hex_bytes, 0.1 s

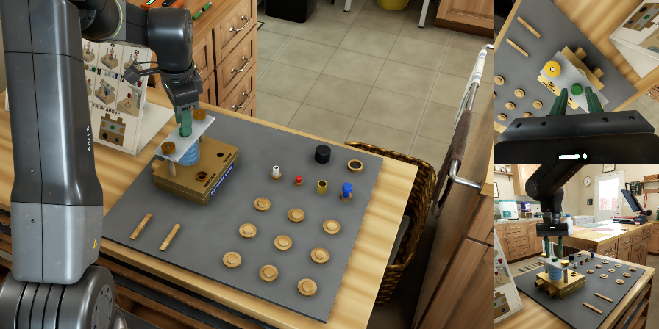R -140 692 817, 0 100 0, -39 0 92, 34. Base. Camera 1677, 0 71 71, 100 1 0

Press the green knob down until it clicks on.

7FE80082A800800800B0D800800800
